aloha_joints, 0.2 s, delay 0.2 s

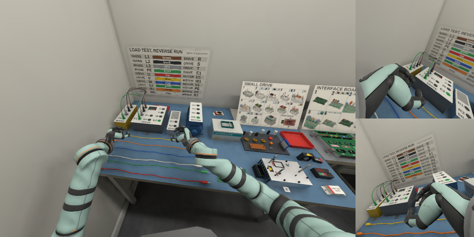R joints 27 29 -37 120 12 -62 130, 505 -35 178, 43 81 -41, 89 -45 6, 11, tips 14 23 91, 14 56 91, 5 37 62. L joints 16 14 -5 120 27 -71 104, 546 180 178, 59 -67 -45, -74 -67 3, 11, tips 15 -23 90, 14 -56 91, 5 -37 63. Torso joints 267. Base. Head -7 36. Camera 133 -10 602, 74 -10 -66, -12 -99 1
[0.286, 0.251, -0.083, 2.092, 0.476, -1.242, 1.817, 0.14, 0.015, -0.023, 0.090, 0.014, -0.056, 0.091, 0.005, -0.037, 0.063, 0.466, 0.504, -0.640, 2.103, 0.217, -1.084, 2.270, 0.13, 0.014, 0.023, 0.091, 0.014, 0.056, 0.091, 0.005, 0.037, 0.062, 0.267, 0.000, 0.000, 0.000, -0.121, 0.620]

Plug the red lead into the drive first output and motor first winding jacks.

[0.403, 0.323, -0.020, 2.100, 0.831, -1.739, 1.875, 0.13, 0.014, -0.023, 0.090, 0.015, -0.057, 0.091, 0.005, -0.037, 0.063, 0.424, 0.471, -0.680, 2.226, 0.217, -1.448, 2.204, 0.13, 0.015, 0.023, 0.091, 0.014, 0.056, 0.091, 0.005, 0.037, 0.062, 0.267, 0.000, 0.000, 0.000, -0.120, 0.621]
